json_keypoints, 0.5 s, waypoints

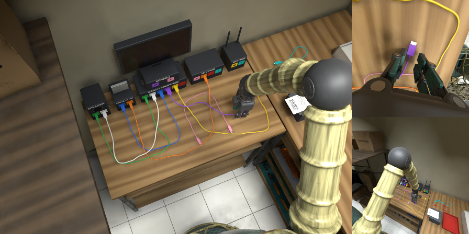R 628 -318 48, 0 0 -100, -97 26 1, 29. Camera 206 136 1320, 36 -13 -92, -36 -93 -1
{"arm": {"points": [628.1, -318.0, 167.8, 651.3, -324.1, 47.6, 603.9, -311.5, 47.9]}}

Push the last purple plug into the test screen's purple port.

{"arm": {"points": [632.7, -317.4, 137.8, 655.8, -323.3, 17.6, 608.2, -311.4, 17.9]}}
